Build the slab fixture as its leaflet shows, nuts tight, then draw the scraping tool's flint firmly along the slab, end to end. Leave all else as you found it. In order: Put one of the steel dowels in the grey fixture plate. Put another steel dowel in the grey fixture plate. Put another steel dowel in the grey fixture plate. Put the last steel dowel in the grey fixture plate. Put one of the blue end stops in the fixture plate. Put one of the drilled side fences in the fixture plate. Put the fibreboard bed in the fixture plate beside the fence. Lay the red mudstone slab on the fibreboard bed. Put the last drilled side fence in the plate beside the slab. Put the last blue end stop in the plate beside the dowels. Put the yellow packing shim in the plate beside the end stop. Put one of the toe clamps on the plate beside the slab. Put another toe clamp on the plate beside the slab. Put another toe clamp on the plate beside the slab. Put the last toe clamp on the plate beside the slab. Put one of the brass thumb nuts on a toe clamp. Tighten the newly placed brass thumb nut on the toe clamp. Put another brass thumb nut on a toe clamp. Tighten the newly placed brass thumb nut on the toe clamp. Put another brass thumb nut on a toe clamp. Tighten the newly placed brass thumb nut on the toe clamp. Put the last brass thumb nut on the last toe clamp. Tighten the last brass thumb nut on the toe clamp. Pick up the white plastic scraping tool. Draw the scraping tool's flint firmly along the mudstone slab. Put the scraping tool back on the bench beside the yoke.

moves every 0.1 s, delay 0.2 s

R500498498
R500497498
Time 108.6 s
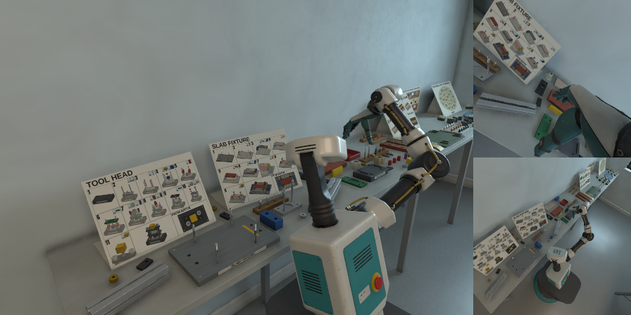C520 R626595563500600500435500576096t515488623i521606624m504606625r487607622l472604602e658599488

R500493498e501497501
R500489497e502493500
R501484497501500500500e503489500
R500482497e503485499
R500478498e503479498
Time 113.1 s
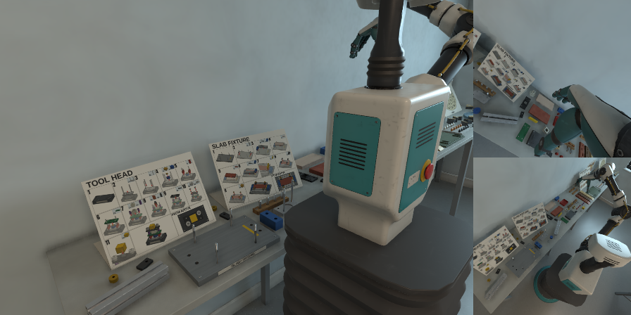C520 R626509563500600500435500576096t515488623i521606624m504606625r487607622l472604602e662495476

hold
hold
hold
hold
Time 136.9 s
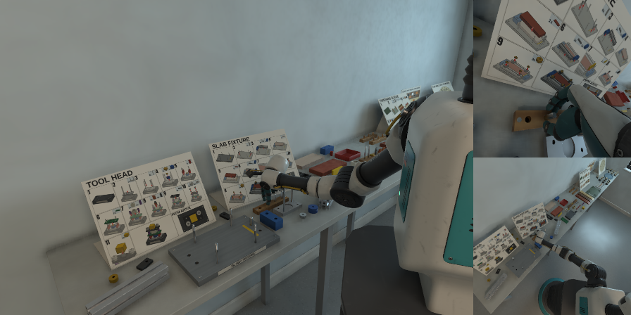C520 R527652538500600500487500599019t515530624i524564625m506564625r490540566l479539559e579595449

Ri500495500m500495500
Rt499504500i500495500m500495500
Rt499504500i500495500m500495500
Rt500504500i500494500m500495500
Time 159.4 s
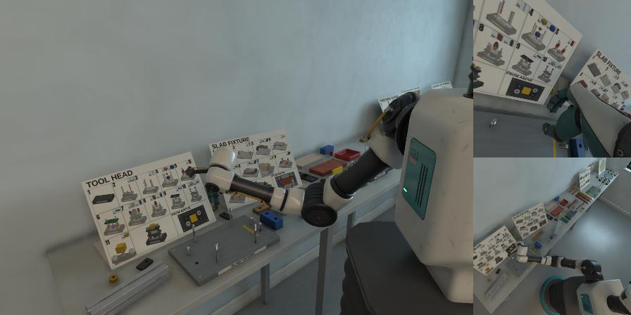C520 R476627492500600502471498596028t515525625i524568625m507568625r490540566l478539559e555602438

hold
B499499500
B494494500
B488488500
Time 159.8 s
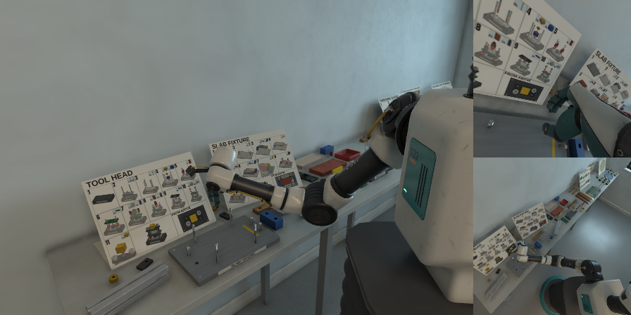C520 R476627492500600502471498596028t515525625i524568625m507568625r490540566l478539559e556602438

B481482500
B477477500
R503497500 B472472500
B471471499
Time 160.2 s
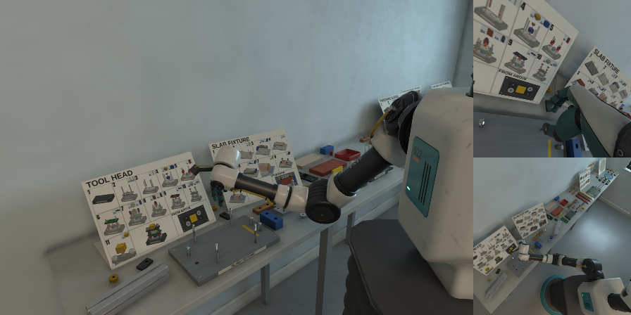C520 R480627496500600502471498596028t515525625i524568625m507568625r490540566l478539559e561602442

B470471499
B471472499
B473473500
B478478500
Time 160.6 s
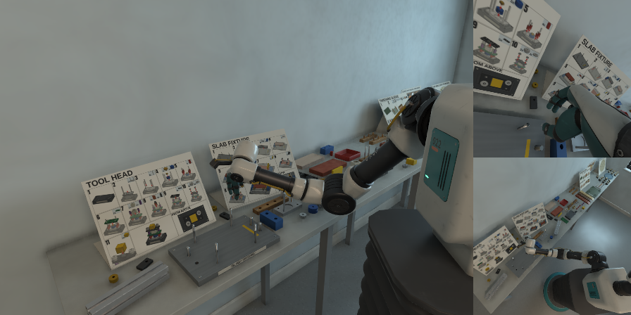C520 R495626507500600502471498596028t515525625i524568625m507568625r490540566l478539559e574602452

B484483499
B489489499
hold
hold
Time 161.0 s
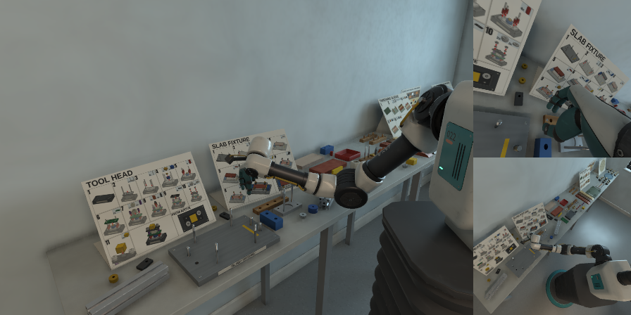C520 R506626515499600502471498596028t515525625i524568625m507568625r490540566l478539559e584602460

hold
hold
hold
hold
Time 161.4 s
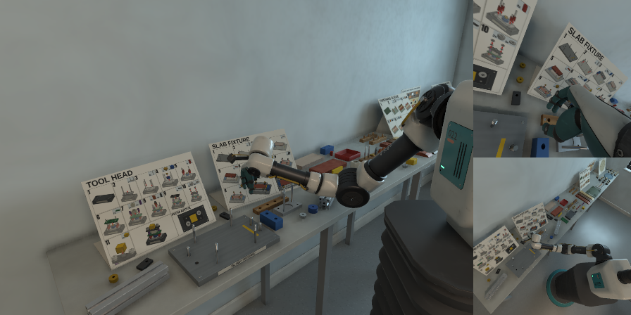C520 R507626515500600502471498596028t515525625i524568625m507568625r490540566l478539559e586602461

hold
hold
hold
hold
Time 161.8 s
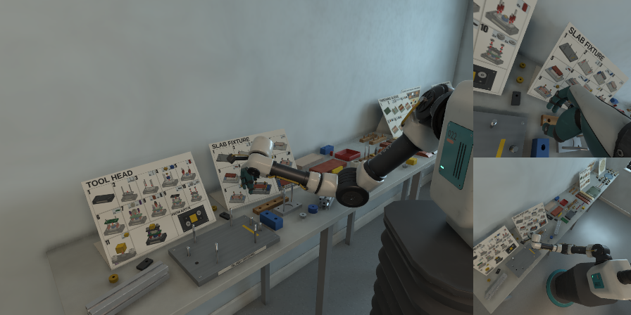C520 R507626516500600502471498596028t515525625i524568625m507568625r490540566l478539559e586602461

hold
R513502510500501500500
R526506521500503500500
R537509530500504500500
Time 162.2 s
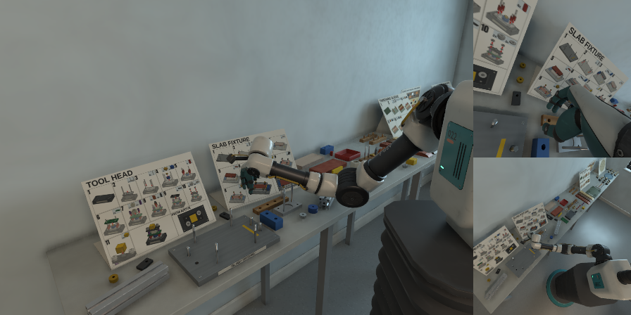C520 R507626516500600502471498596028t515525625i524568625m507568625r490540566l478539559e586602461

R540509532499505500500
R540510533499505500500
R540510533499505500500
R540510532500504500500
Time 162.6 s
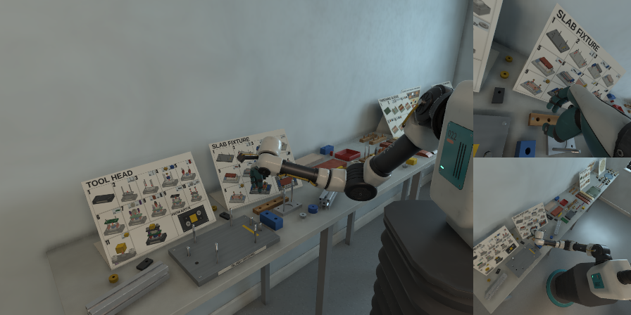C520 R518630527500600502476498597028t515525625i524568625m507568625r490540566l478539559e597601471

R540509532500504500500
R537509530500504500500
R533510528499504500500
R527512522500503500500
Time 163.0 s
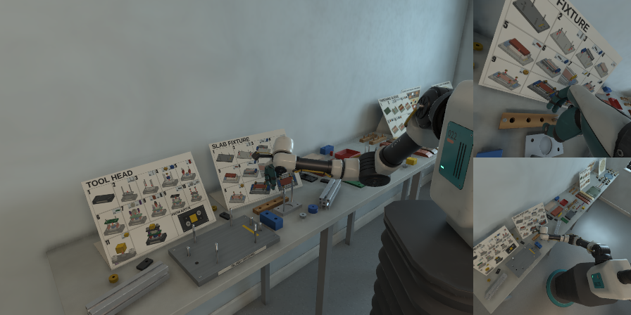C520 R535636543500600501482499598028t515525625i524568625m507568625r490540566l478539559e615593485

R519513515500502500500
R510509506
R503503502500501500500
R500499499
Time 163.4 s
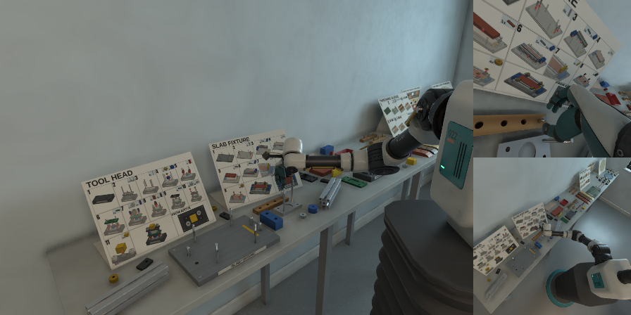C520 R544640551500600500486500599028t515525625i524568625m507568625r490540566l478539559e620590488

hold
hold
R500500499
R500502499
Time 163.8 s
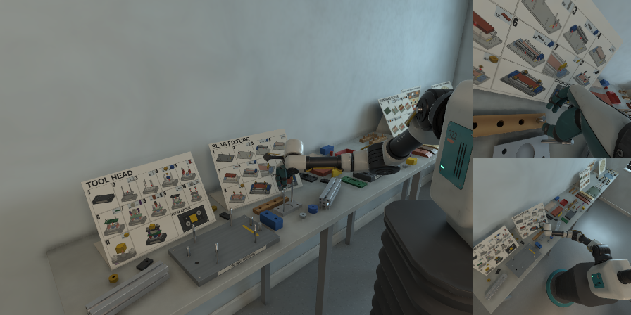C520 R544641552500600500487500599028t515525625i524568625m507568625r490540566l478539559e620590488

R500504499
R500504498
R500504498
R500505499
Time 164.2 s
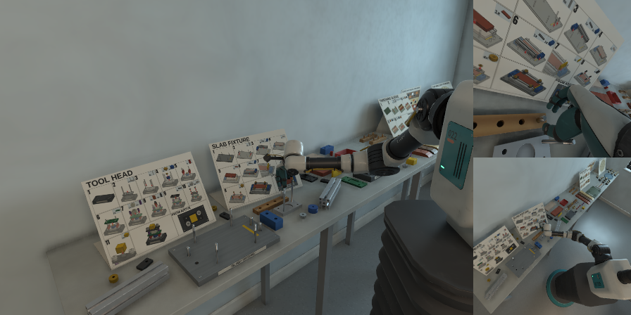C520 R545643552500600500487500599028t515525625i524568625m507568625r490540566l478539559e620591488

R500505499
R500505499
R499504499
R499504499
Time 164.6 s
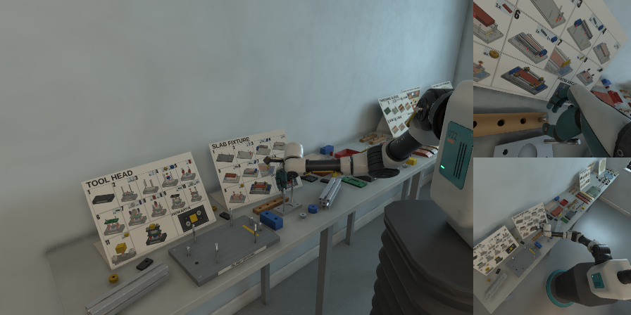C520 R545645552500600500487500599028t515525625i524568625m507568625r490540566l478539559e619592486

R500504499
R500504499
R500504499
R500505498
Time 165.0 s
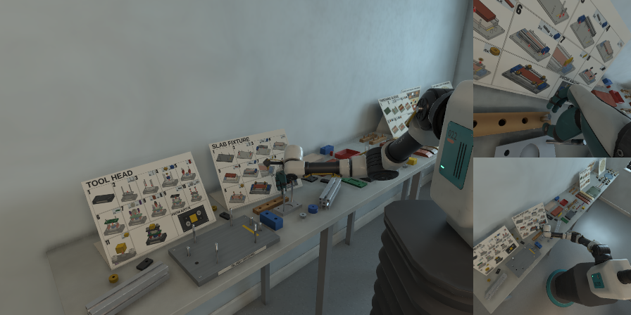C520 R544648552500600500487500599028t515525625i524568625m507568625r490540566l478539559e618593485

R500505498
R500505499
R500504499
R500503499
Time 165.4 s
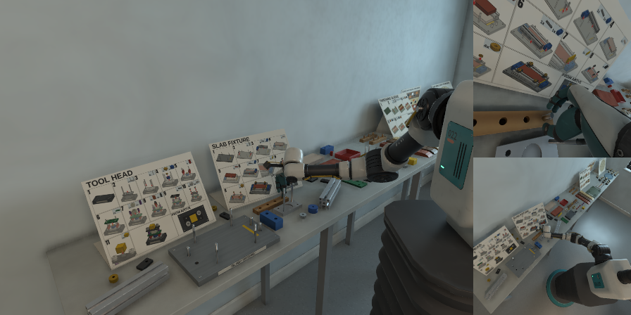C520 R544651552500600500487500599028t515525625i524568625m507568625r490540566l478539559e617595484

hold
hold
Rt500503500i500499500m500499500
Rt500506500i500496500m500495500
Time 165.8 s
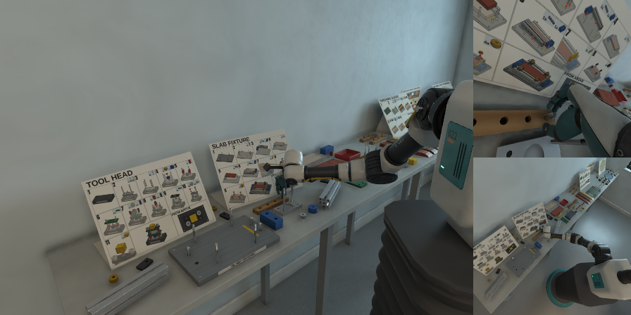C520 R544652552500600500487500599028t515525625i524568625m507568625r490540566l478539559e616595483

Rt500506500
Rt500506500i500496500m500495500
Rt500505500i500495500m500495500
Rt500505500m500495500
Rt500505500i500495500m500495500
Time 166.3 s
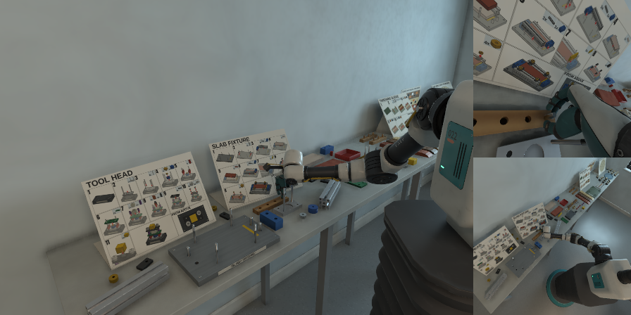C520 R544652552500600500487500599016t515532625i524564625m507563625r490540566l478539559e616595483

Rt500505500i500495500m500495500
Rt500506500i500495500m500495500
Rt500500499i500495500m500500499
Rt500500499i500495500
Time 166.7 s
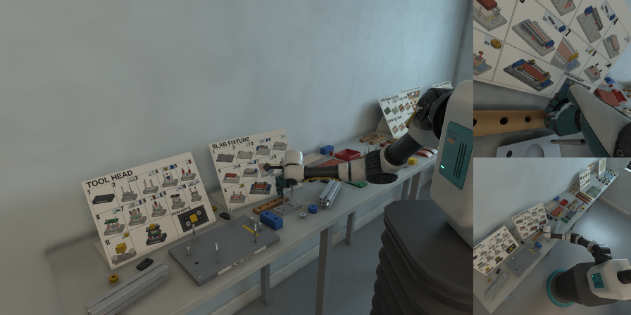C520 R544652552500600500487500599007t515536625i524559625m507558626r490540566l478539559e616595483

Rt500507498i499499499m499496498
Rt501513497i499498499m499494499r500500499l501500499
Rt501514497m500494499r500500497l501500497
Rt501512497i499496499
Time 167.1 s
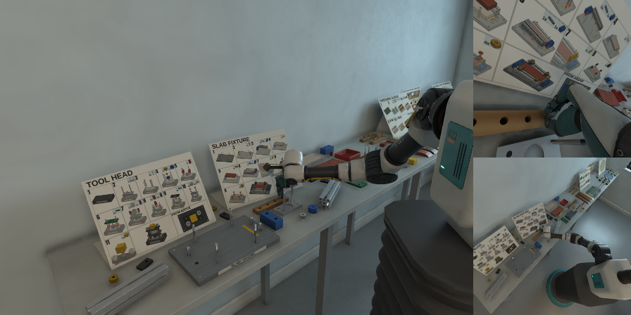C520 R544652552500600500487500599005t515536625i524555626m506558625r490540566l478539559e616595483

Rt501510497i499495498m500494497r500500497
Rm499493497r500500497l501501498
Rl501501498
Rr500500497l500501498
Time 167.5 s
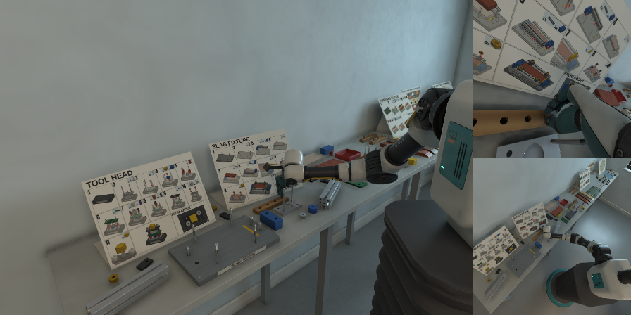C520 R544652552500600500487500599003t515539625i524556626m507557626r490540563l479539556e616595483

hold
R500491499i499497499m500494498r500501497l500500498
R500478499
R498463497501499500500
